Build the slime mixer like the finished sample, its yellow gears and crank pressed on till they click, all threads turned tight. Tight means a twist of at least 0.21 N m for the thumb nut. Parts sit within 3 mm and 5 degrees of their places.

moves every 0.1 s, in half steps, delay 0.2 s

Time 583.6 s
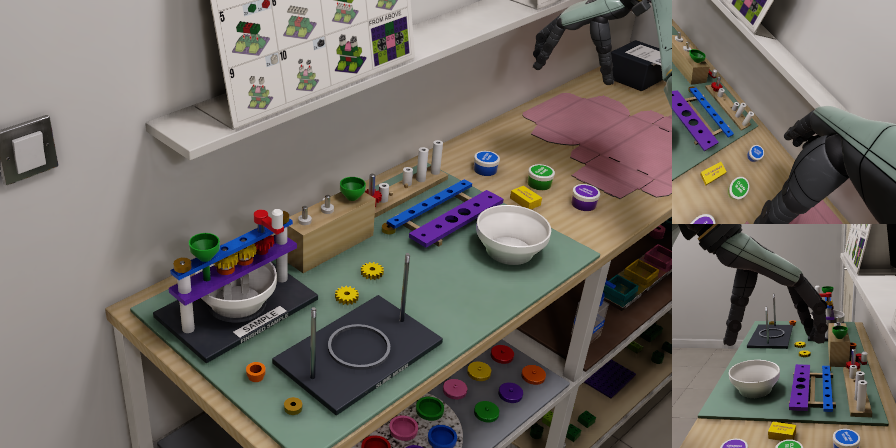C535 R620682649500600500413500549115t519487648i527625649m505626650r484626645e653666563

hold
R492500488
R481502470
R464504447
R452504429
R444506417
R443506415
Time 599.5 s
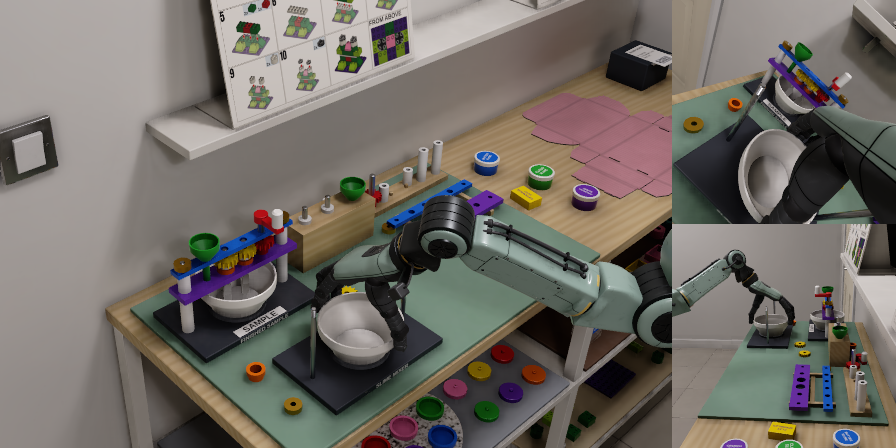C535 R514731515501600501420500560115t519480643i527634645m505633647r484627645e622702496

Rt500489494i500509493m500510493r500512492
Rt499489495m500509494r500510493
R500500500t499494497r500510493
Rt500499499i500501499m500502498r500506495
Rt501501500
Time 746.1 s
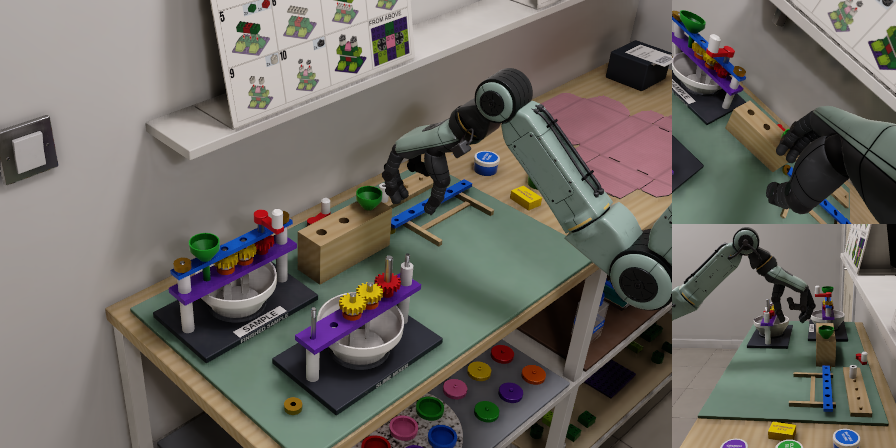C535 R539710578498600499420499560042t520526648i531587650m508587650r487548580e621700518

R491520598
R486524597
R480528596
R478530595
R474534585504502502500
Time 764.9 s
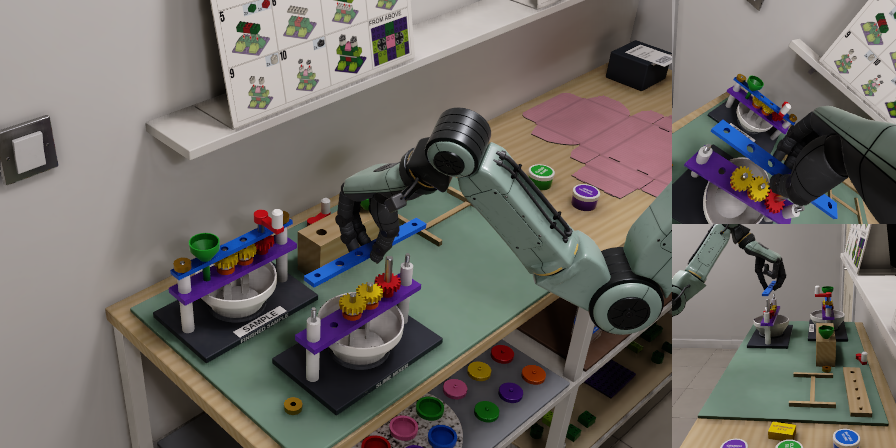C535 R515697516498600503432497573017t520537649i531573650m508573650r487552567e605697495

hold
hold
hold
R500506500499498498500
R501514502498496497500
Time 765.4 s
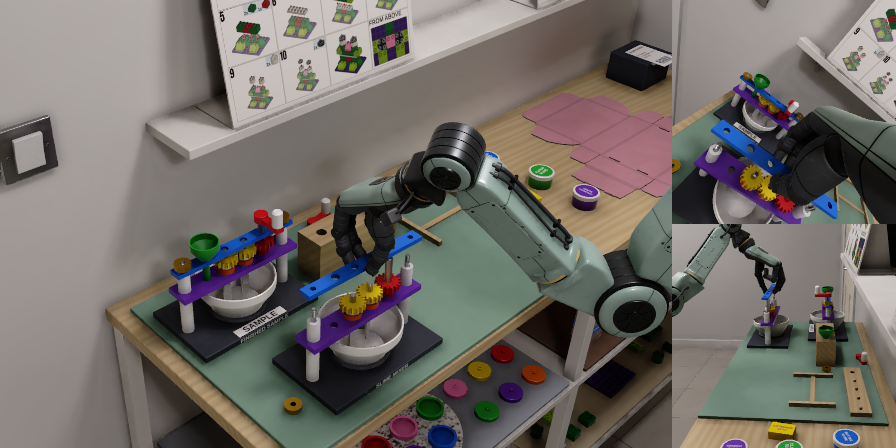C535 R515700516498600502432497573017t520537649i531573650m508573650r487552567e607697495

R501514502496496498500
R500512500
R500510500
R502510499
R500506500
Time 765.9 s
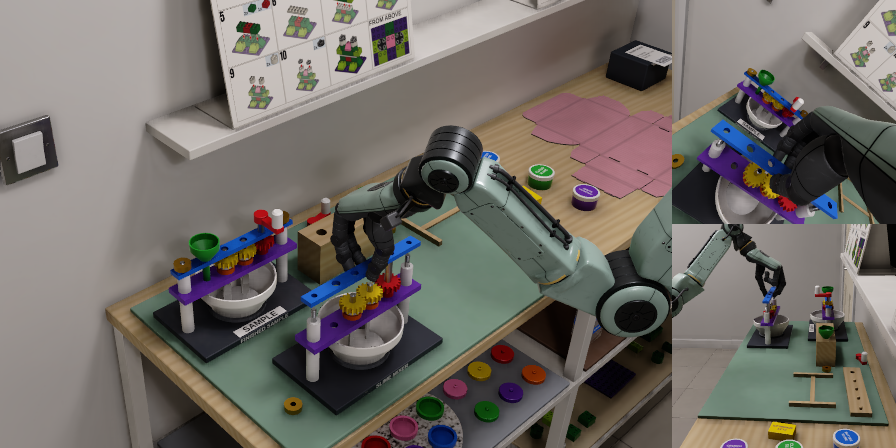C535 R515703516500600500430500571017t520537649i531573650m508573650r487552567e608698496

R500502500
Ri498491497m500492497
hold
R500500500
R500508500502500499500
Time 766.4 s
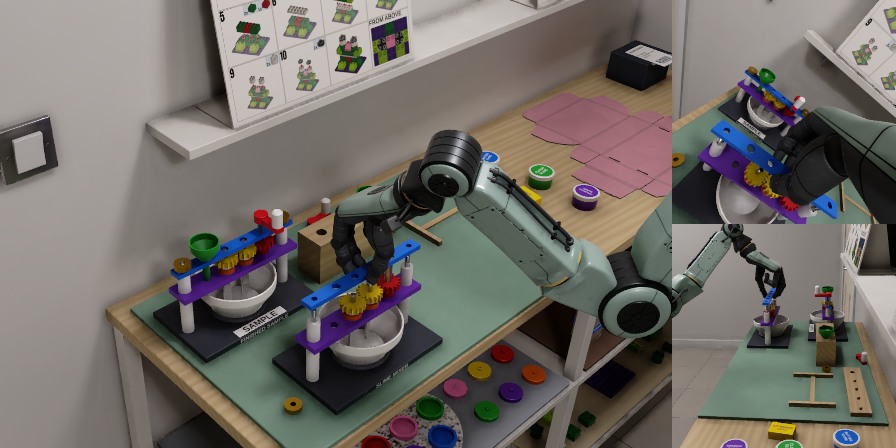C535 R515704516499600500430500571017t520537649i531573650m508573650r487552567e609698496

R500516500
R500518500
R500514500
R500508500
hold
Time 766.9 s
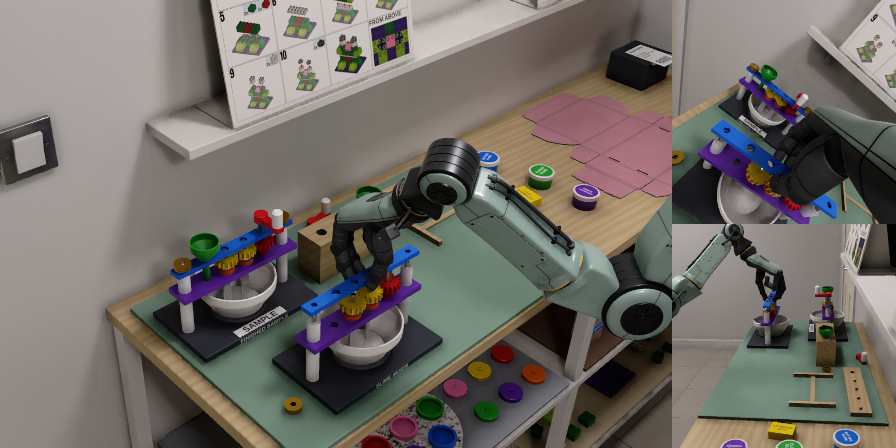C535 R515708516500600501430500571017t520537649i531573650m508573650r487552567e610699495

hold
hold
R500510500
R500520500
R500520500
R503516501
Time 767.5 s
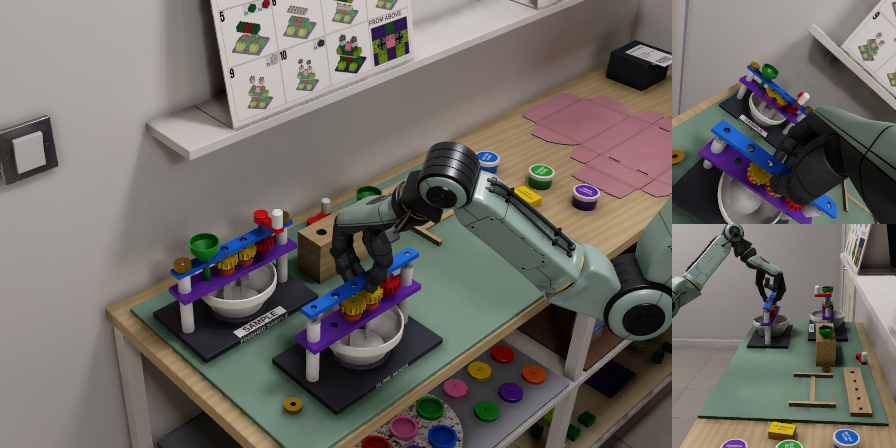C535 R515710516500600501430499571017t520537649i531573650m508573650r487552567e612699495

R503510501
hold
hold
Rt500509498i499495499m500496499
Rt500499500i500499500m500499500
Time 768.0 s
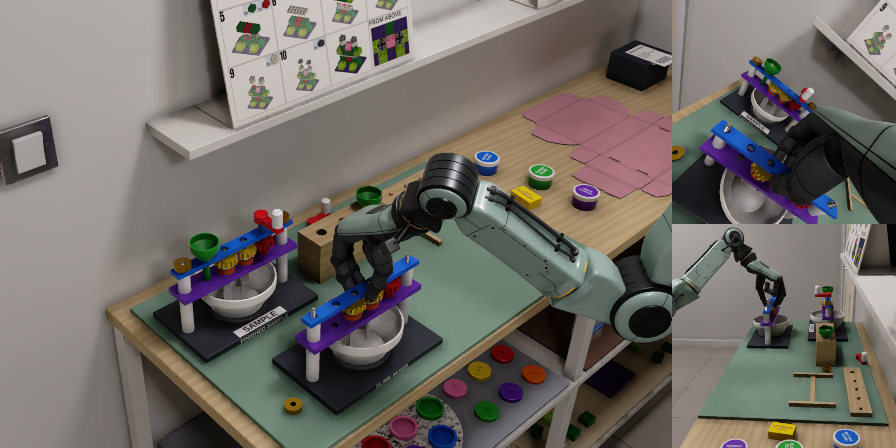C535 R515712516500600501430499571017t520537649i531573650m508573650r487552567e613700495

Ri500501500m500501500
R500502500500498500500
Rt500500499i500501500m500501500
R500500500500500500500t500499500i500501500m500501500
Rt500495500i500505500m500506500r500500501
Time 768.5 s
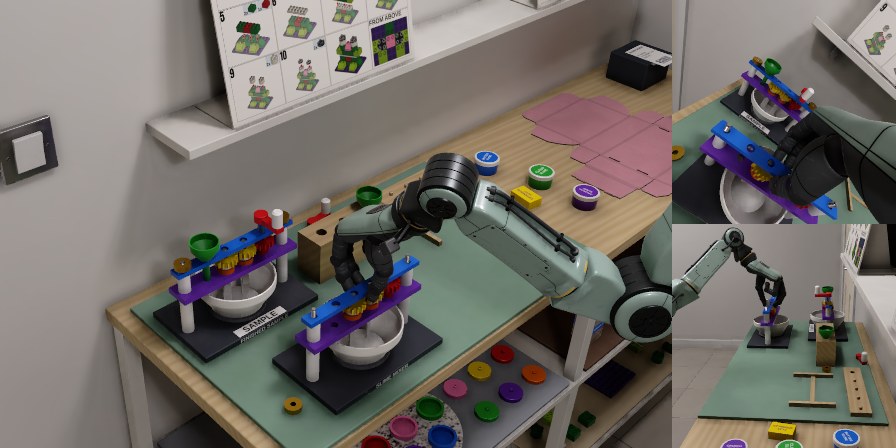C535 R515713516500600501429499571020t520535649i531575650m508574650r487552567e613700495

Rt500491500i500509500m500510500r500498505
Rt500490500i500511500m500512500r500499506
R500498500t500491500i500511500m500511500r500499506
R500492500t500495500r500499506
R500484500r500498505
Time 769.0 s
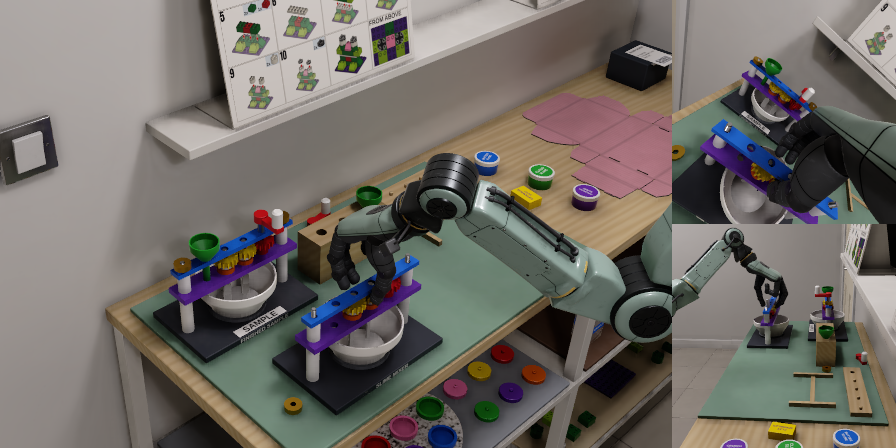C535 R515712516500600501430499571044t519524649i531587650m508587650r487551573e613700495

R500478500r500498504
R499476503
R492476521497504502500
R488476544493506504500r500500501
R486484571493508504500
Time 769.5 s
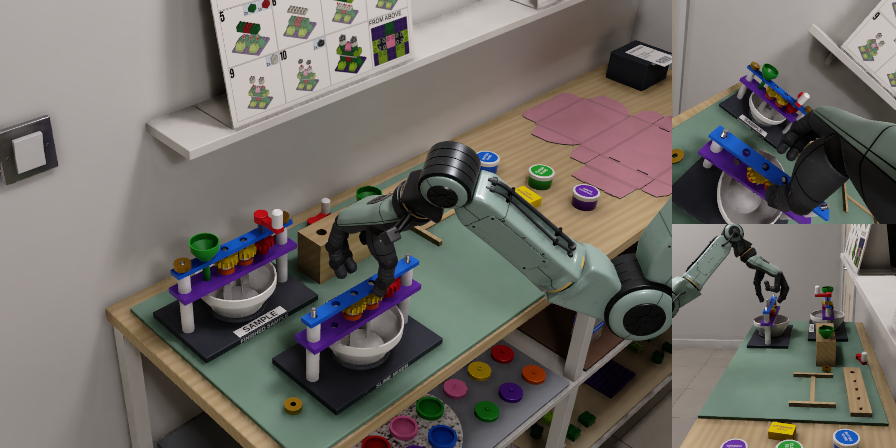C535 R514707518499600500430499572050t519522649i531590650m508591650r487548579e610699496

R493494593493510504500
R507502600498510504500
R522510598502508503500
R532514591507508503500
R538516590508506502500
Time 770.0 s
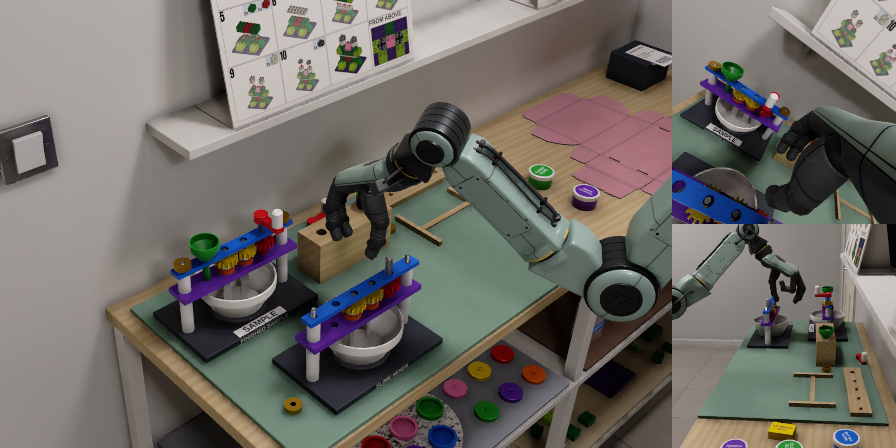C535 R514706541496600496436500577050t519522649i531590650m508591650r487548580e608697505

R538518590510506501500
R538518590510504501500
R540514588510498501500
R541508590512492500500
R543504589512486500500
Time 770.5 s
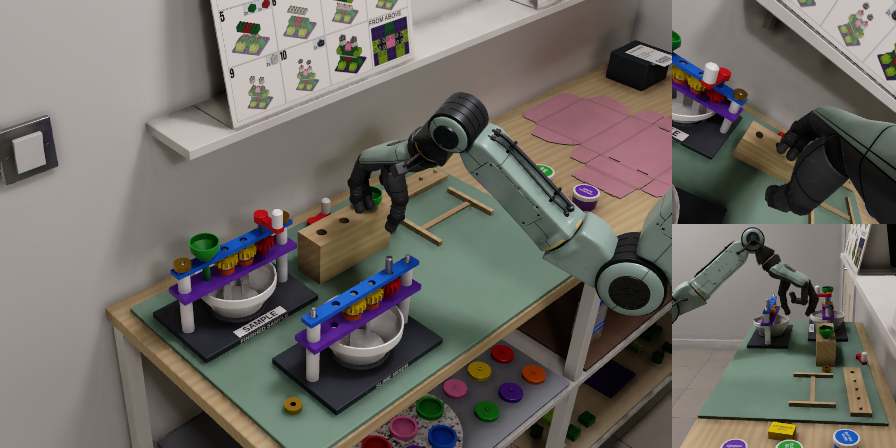C535 R525710566495600504438494579050t519522649i531590650m508591650r487548580e616700510

R543502589512480500500
R541504590509478499500
R535510589506478498500
R517534579501488497500
R499562565495502496500
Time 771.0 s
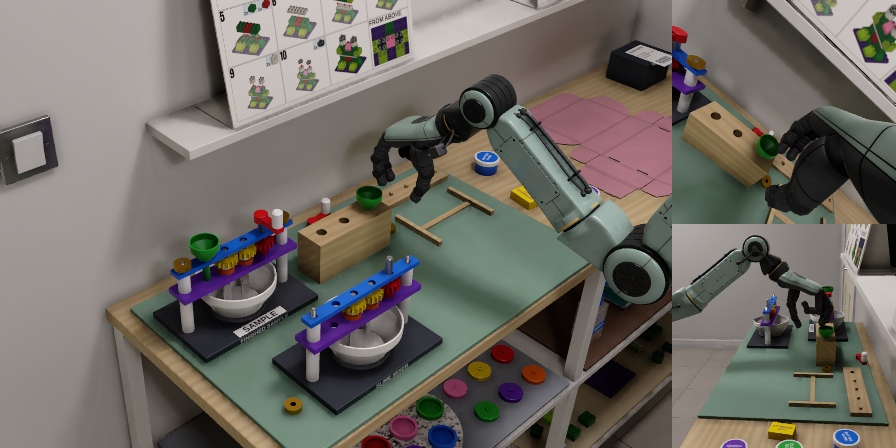C535 R536712591494599511425488565050t519522649i531590650m508591650r487548580e621699518

R480578543490514495500
R471580521488520496500
R478564507492514498500
R490546499
R496522498
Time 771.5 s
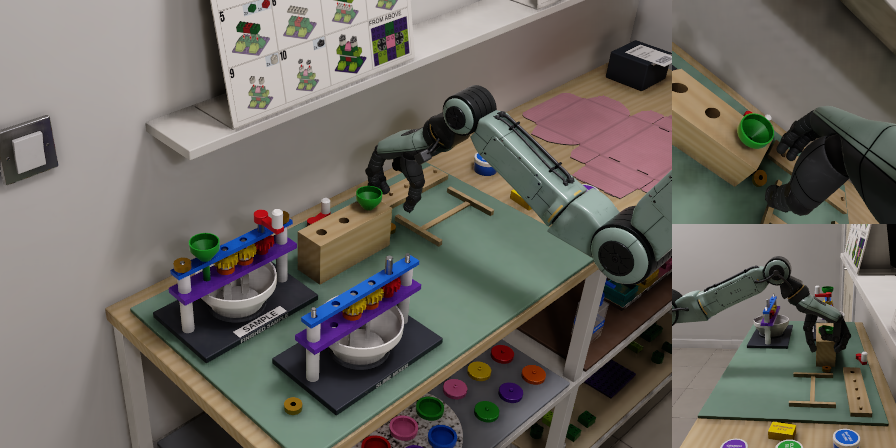C535 R532731602499600502431497572050t519522649i531590650m508591650r487548580e617697524

hold
hold
hold
hold
R502500499
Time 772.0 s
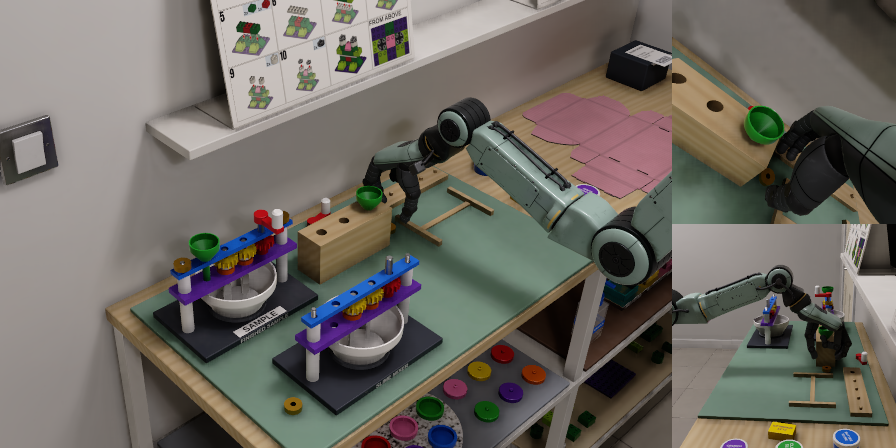C535 R532733602498600503431497572050t519522649i531590650m508591650r487548580e617697523

R500508500498502501500t500504500i500496500m500496500
R500520500t500505500i500495500m500494500
R498530501t500505500i500495500
R498534501t500504500i500495500m500494500
R500532500t500504500i500495500m500494500
R500528500t500504500i500495500m500494500
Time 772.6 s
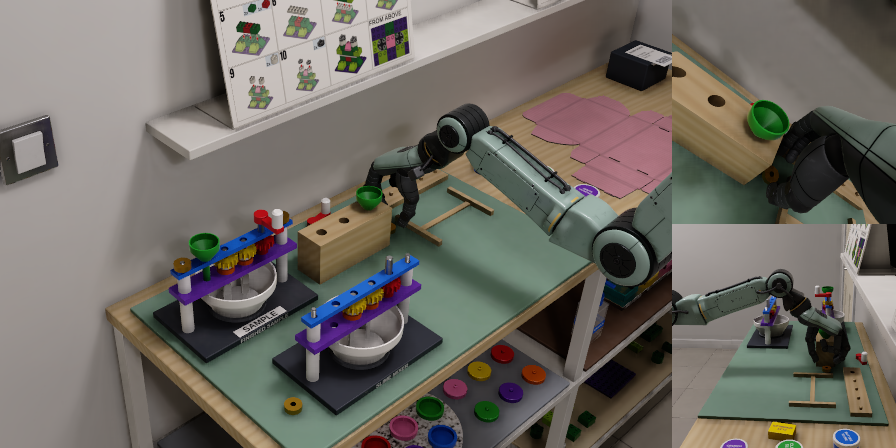C535 R532738602498600502432497573039t520527649i531585650m508585650r487548580e618697523

R500520500t500504500i500495500m500494500
Rt500504500i500495500m500494500
Rt500504500i500495500m500494500
Rt500505500i500494500m500494500
Rt500505500i500494500m500499499
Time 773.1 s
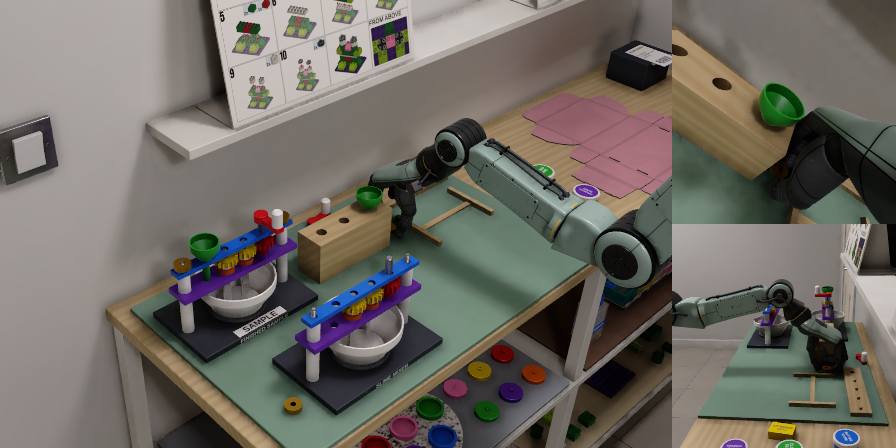C535 R532743602498600502432497573026t520531649i531577650m508576650r487548580e618697522

Rt500501500i500494500
Rt500504499i500499499m500497499
Rt500508498i499498499m500494499r500500498
Rt501510498i499497499r500500496
Rt501511498i499496499
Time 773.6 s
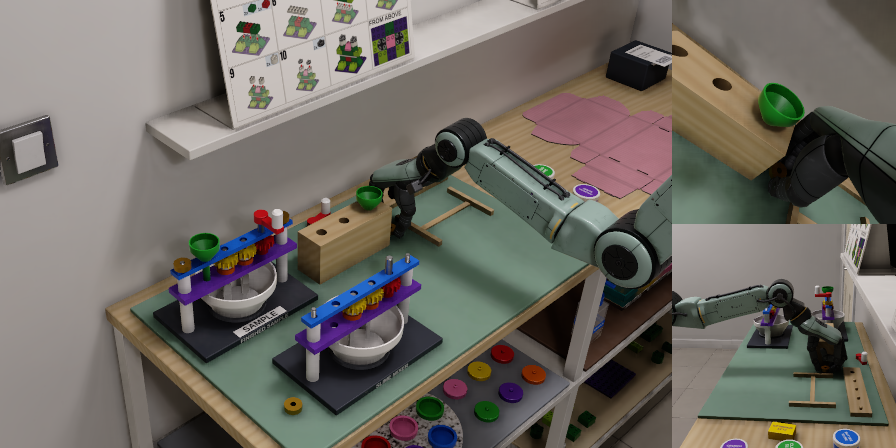C535 R532743602498600502432497573021t520532649i531573650m508573650r487548580e618698522

Rm499495498r500500496
Rt501511497r500500497
Ri499495498m499494497r500500497
R500498500t501512497r500501497
R500492500r500501497
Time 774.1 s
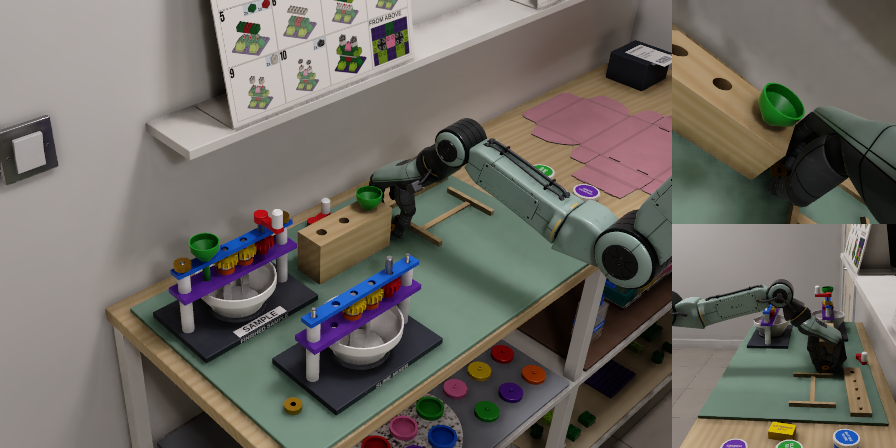C535 R532743602498600502432497573019t520534649i531573650m508572650r487548574e618698522

R505478497500504500500m500495498r500501497
R514458489504508500500
R529442474508510497500r500501497
R542434459512510497500
R545434440514504496500
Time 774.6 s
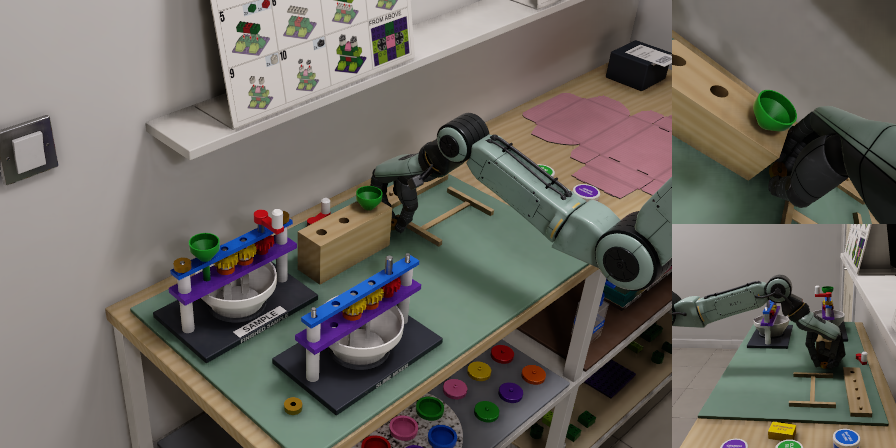C535 R534737600498600504435496575019t520534649i531572650m508571650r487550570e620699519

R538440426513496494500t500511497r500502499
R520448416507490493500
R497456410503484493500
R479462407498482497500
R469466406494480499500
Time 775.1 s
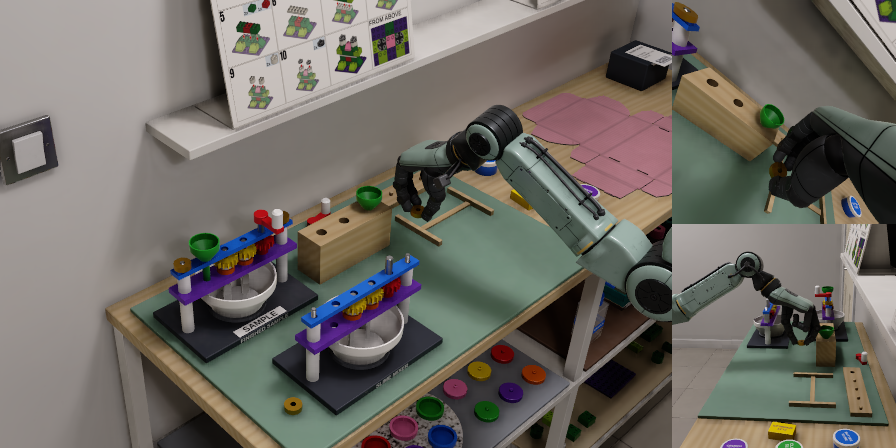C535 R543720582501599515433490574019t519534649i531572650m508572650r487552567e628703508

R467466407494480499500
R470462405493478500500
R476458406490478499500
R483456406488478500500
R490454409488480500500
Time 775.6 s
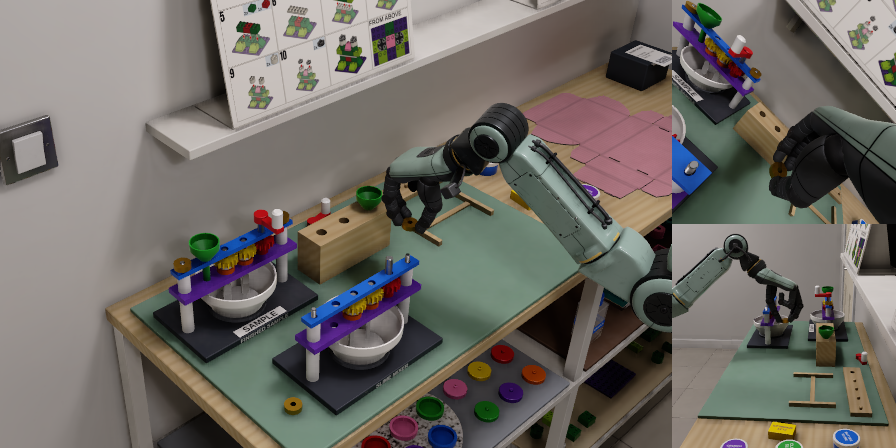C535 R535710556499599512420492560019t519534649i531572650m508572650r487552567e626703504

R496452415488480500500
R497470433488484500500
R497500459490490499500
R500514481
R500510496
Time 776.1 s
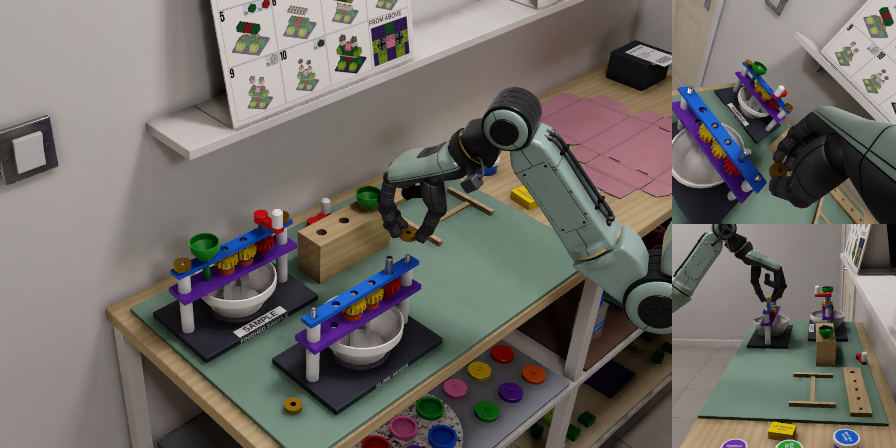C535 R533700534497600502412496547019t519534649i531572650m508572650r487552567e623703503

R499502498
hold
hold
R500506500504498500500
R502512499506498498500
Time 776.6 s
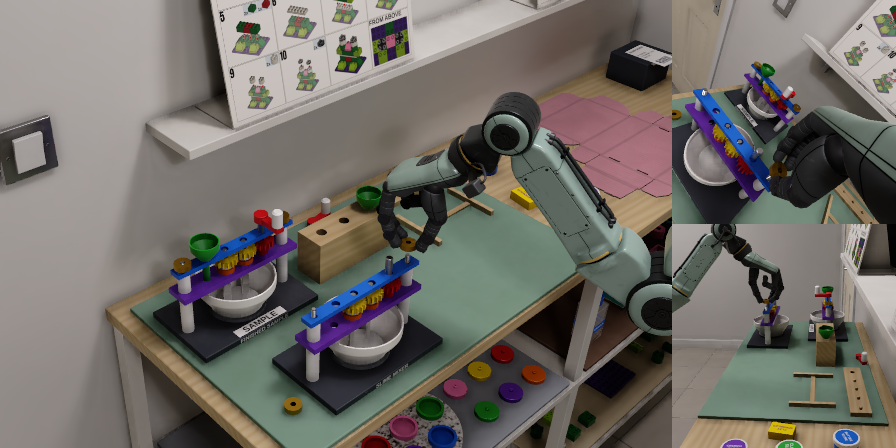C535 R533702533498600501411498546019t519534649i531572650m508572650r487552567e624703502

R502514499504500500500
R500512500
R500512500502500499500
R500510500
R500506500t502511498m500494498
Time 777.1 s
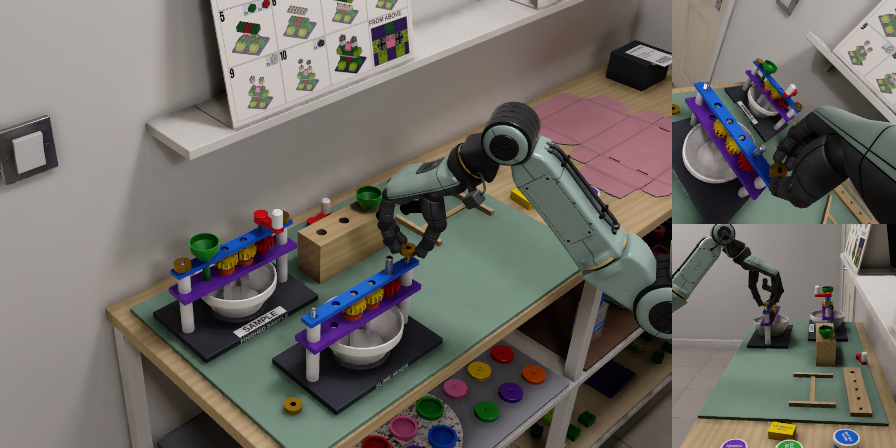C535 R533706533499600504411497545019t519534649i531572650m508572650r487552567e626703501

hold
hold
hold
R500504500
R500510500
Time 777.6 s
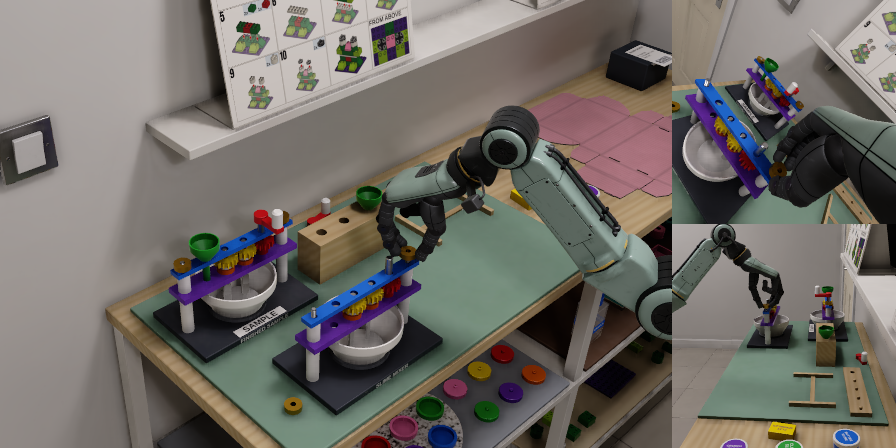C535 R533706533499600505411497545019t520534649i531572650m508571650r487552567e627703501

R502506499494500499500
R503500498492506498500
R502500496493534500500
R502500496497566499500m500493497
R501500494499582498500
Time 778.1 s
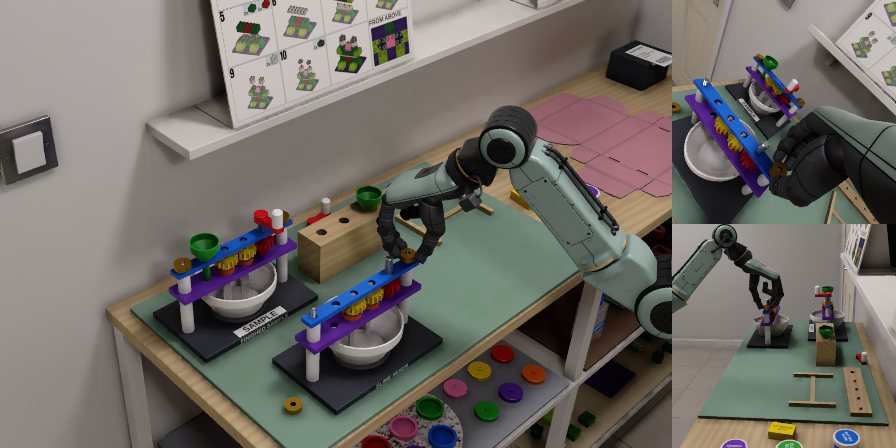C535 R533708533499600500416499555019t519535649i531573650m508572650r487552567e626703501

R500500496500586500500
R500498496500578500500
R500498496502546499500
hold
hold
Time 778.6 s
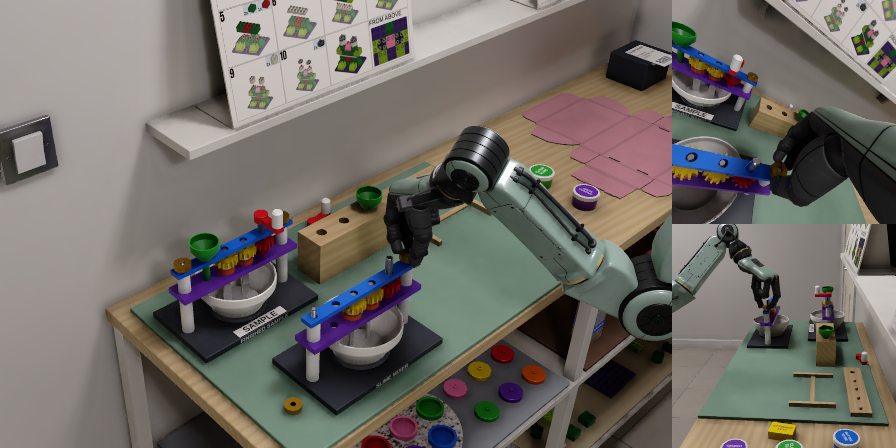C535 R533708533499600500468499595018t519535649i531573650m508573650r487552567e617701498

R502498499
Rt503509498m499491496
hold
hold
hold
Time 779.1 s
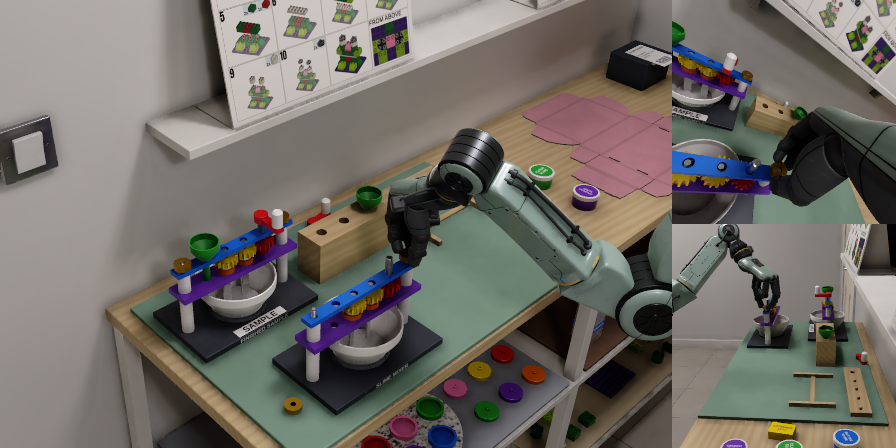C535 R533707533500600501468499595018t520535649i531573650m508572650r487552567e617701498

Rt501504499i499497499m500496498
Rt499500500i500499500m500501500
Ri500501500
R499500498t500499500m500501500
Rt500499500i500501500m500501500
Rt500498500i500501500m500501500
Rt500495500i500505500m500505500r500500501
Rt500496500i499506500m501508500r500498505
Rt500499500i500504500m501508500r500498506
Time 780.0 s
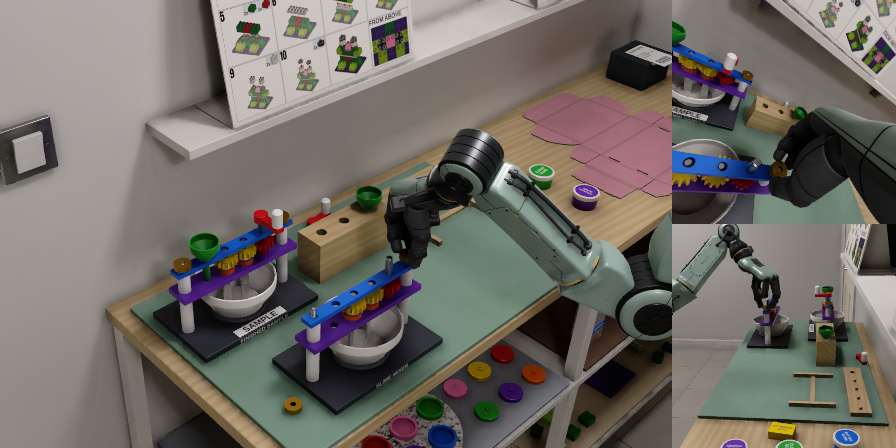C535 R533708533500600501468499595025t519532649i531577650m507576650r487552567e616701498

Rm501503500r500499506
R502496499r500499506
R501488497m500498500r500499506
R501484497r500498505
R501482497
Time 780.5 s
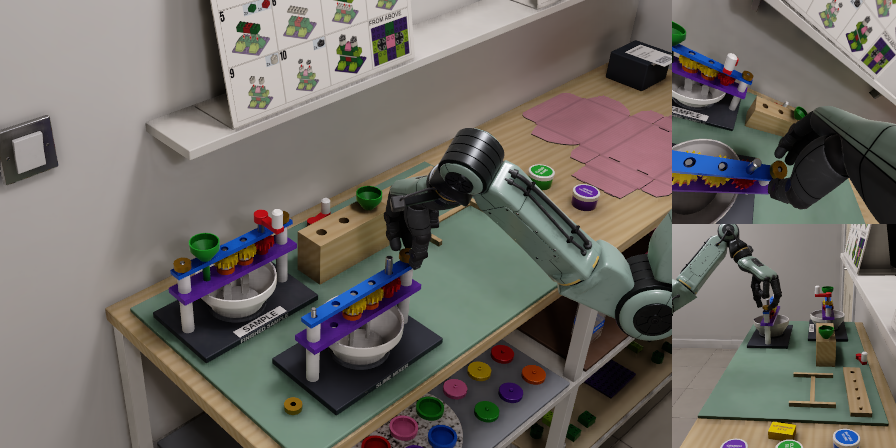C535 R533706532500600501468499595031t519531649i531581650m508581650r487549577e616701498

R501486497
hold
hold
hold
R499500503497502499500t500505500i500495500m500496500
R499500503497496499500t500508500i500492500m500492500
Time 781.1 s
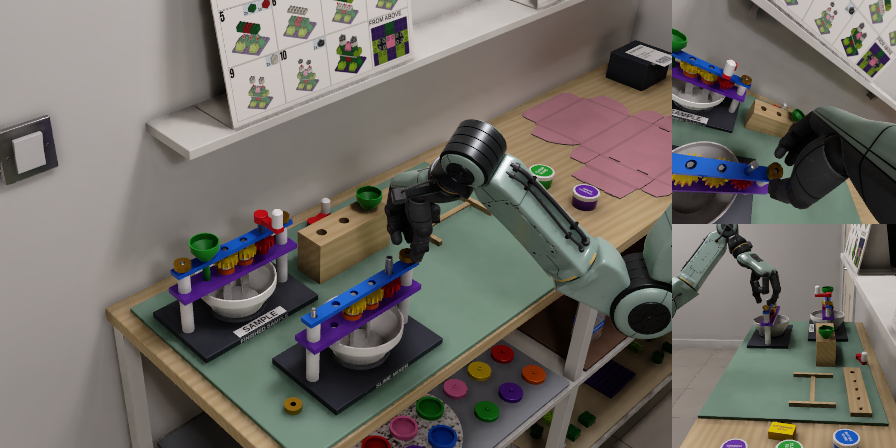C535 R534704532500600501468499595031t519531649i531581650m508581650r487548580e614700498

R499502503499462498500t500511500m500489500
R501502502500426500500t500505500i500493500m500494500
R506500501498414501500t500505500i500495500m500496500
R506498501499414503500t500503499i499497499m500498499
R501500502501414502500t500502499i500498499
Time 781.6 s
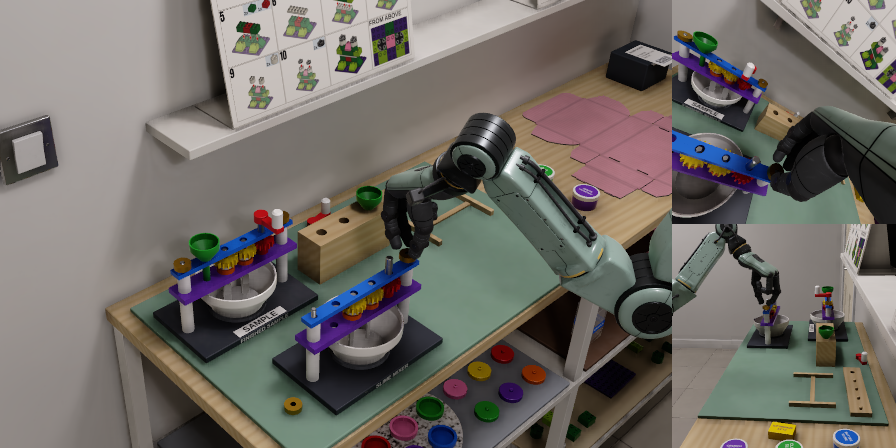C535 R533704532501600499437501578011t519541649i531571651m508571650r487548580e621702500

R499502503500416500500t500501500i500499500
R499500503498416501500
R501500502498414501500
R502500503498410501500
R499500503498408501500
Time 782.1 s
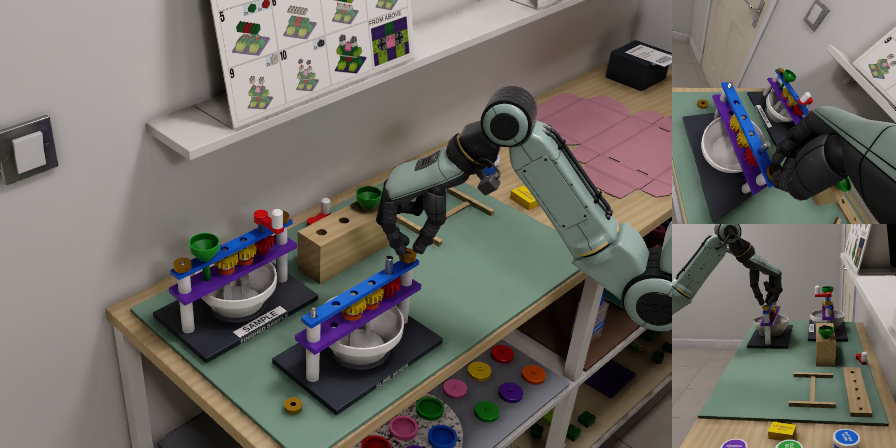C535 R534704533501600500400501509007t519543649i531569650m508569649r487548580e622702507

R498502504498414501500
R499508503498446501500
R500510500499490498500
R502508496499542498500
R502508496499578498500i500501500
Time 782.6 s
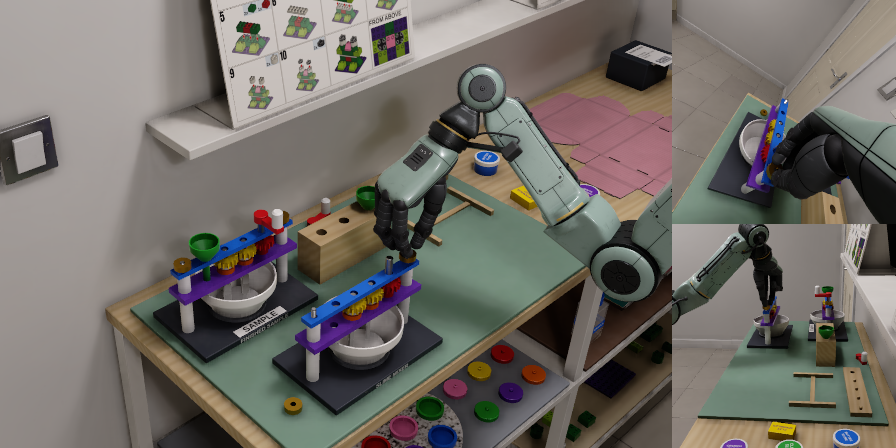C535 R534705533500600500416500446006t519543649i531568650m508569649r487548580e615698516

R503508498500590500500
R500508500502588499500
R498508501502586499500i500503501
R498508501502586499500m500500501
R500508500502584499500i500504501
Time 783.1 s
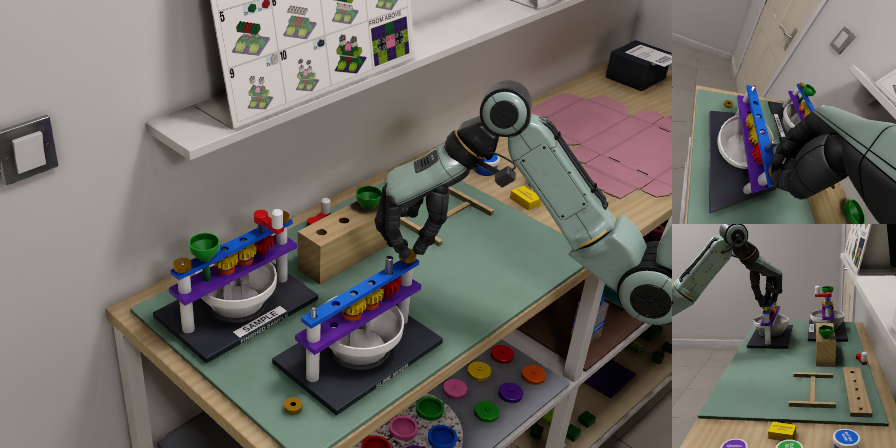C535 R534705532500600499401501513006t519543649i531567649m508569649r487548580e624703505

R500508500502586499500
R500508500501588497500i501504502
R500506500499580498500i501504502m500502501
R500500500500548500500
R501494502502508499500i501505501
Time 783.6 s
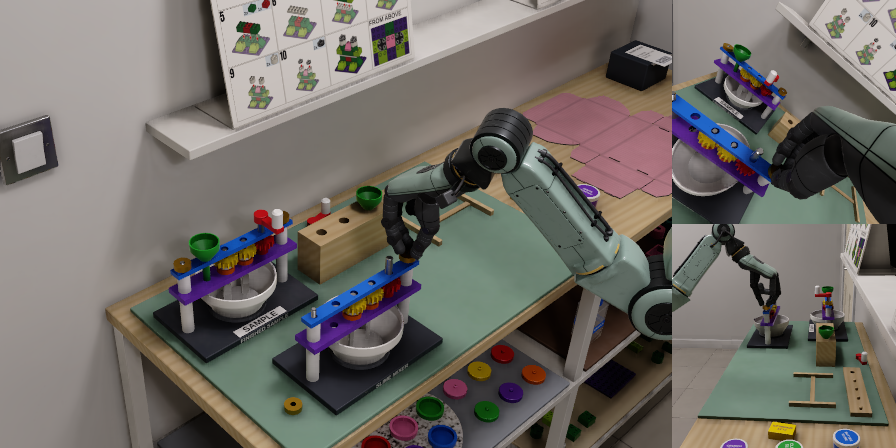C535 R534705532500600499440500580005t519543649i530567650m508568650r487548580e620702499

R501496502501462497500
R501498502499430498500i500499500
R504498502500416500500i499497499m500499499
R502498503501414502500
R499500503499416503500
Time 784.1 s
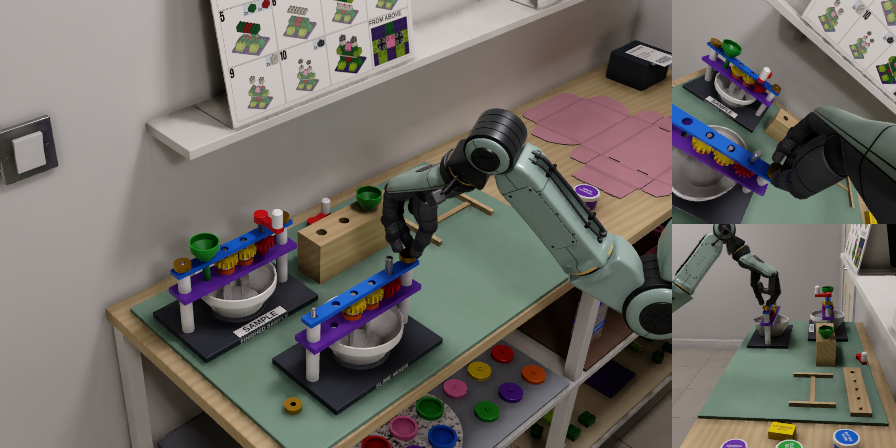C535 R534704532501600499424501565008t519543649i531571651m508569650r487548580e623703501

R499500503498416501500
R499500503498414501500
R499500503498412501500
R499498503498408501500
R499500503500418500500
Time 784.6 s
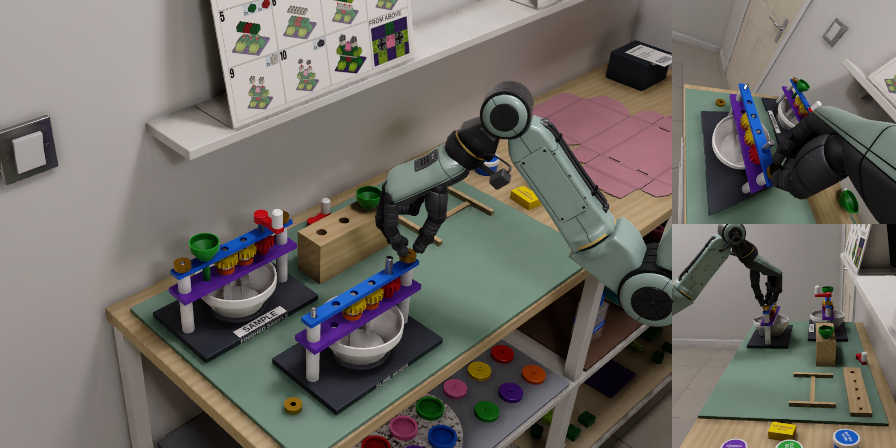C535 R534705533501600500401501489006t519543649i530569650m508568649r487548580e620701510

R499506503499452498500
R500510500497496499500
R503508498499546498500
R503508498500582500500i501501501
R502508499500590500500
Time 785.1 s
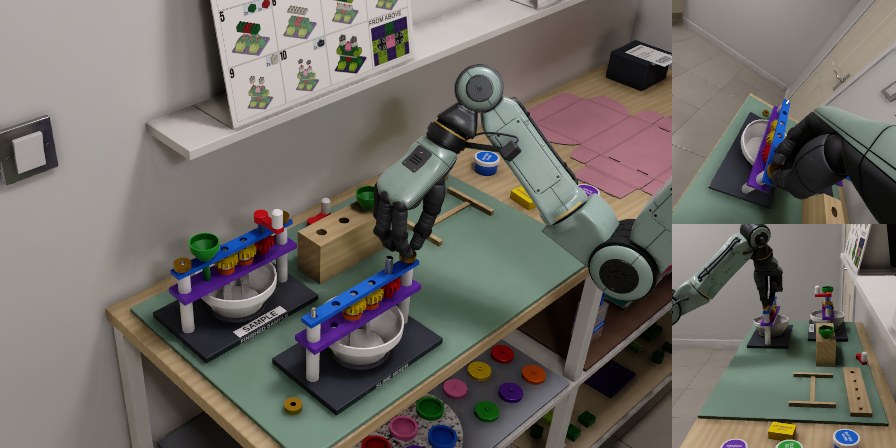C535 R534705533500600500412500452006t519543649i530568649m508568649r487548580e617699514

R500508500502588499500i501502501
R498508501502586499500i500503501
R498508501502586499500i500504501
R500508500502586499500i500505501
R500508500500586500500
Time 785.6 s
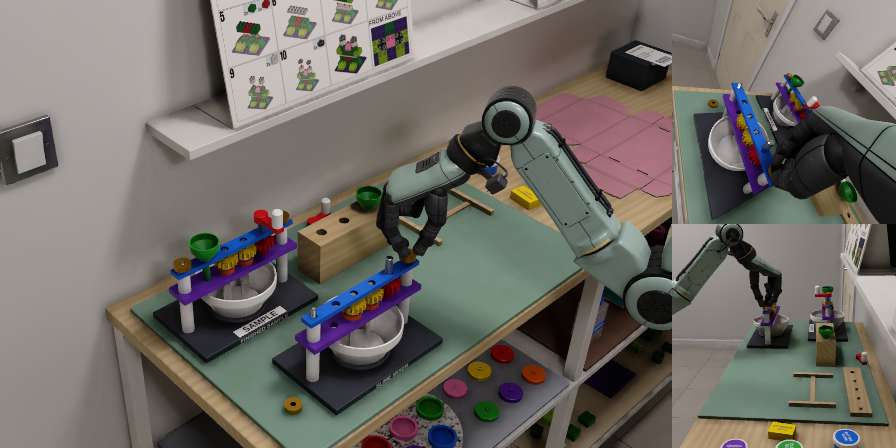C535 R534705532500600499405500530005t519543649i531566649m508568649r487548580e625703503

R500508500499588498500i501505502
R498508501501578497500i501505502m500501501
R498508501502544499500
R501508502502514499500i501506502
Ri501507502
